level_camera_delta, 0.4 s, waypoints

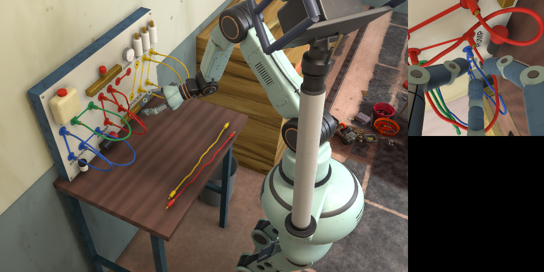R -215 970 1143, -92 36 -18, 39 71 -58, 20, tips 0 -18 146, 16 9 146, -16 9 147. Base. Camera 1948, 0 70 72, 100 -1 0

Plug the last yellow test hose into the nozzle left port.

R549484461512446516499t500500500i500500500m500500500 B500500500
